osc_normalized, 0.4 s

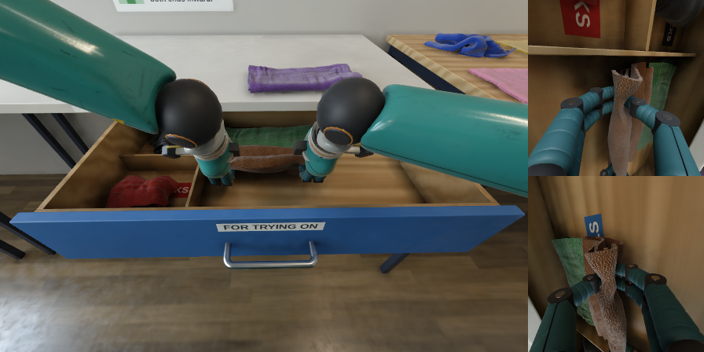R 529 -97 727, 52 0 -85, -85 1 -52, 5, tips 0 -21 146, 12 1 145, -12 1 146. L 526 84 727, 53 0 -85, 85 0 53, 7, tips 0 17 146, 12 -7 146, -12 -7 145. Base. Head 0 46. Camera 189 0 1048, 70 0 -72, 0 -100 0

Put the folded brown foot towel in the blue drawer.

[-0.076, -0.001, -0.031, 0.001, 0.045, 0.001, 1.00, 0.000, 0.000, 0.000, 0.000, 0.000, 0.000, 0.000, 0.000, 0.000, -0.075, 0.000, -0.032, 0.001, 0.045, -0.011, 0.99, 0.000, 0.000, 0.000, 0.000, 0.000, 0.000, 0.000, 0.000, 0.000, 0.000, 0.000, 0.000, 0.000, 0.000]
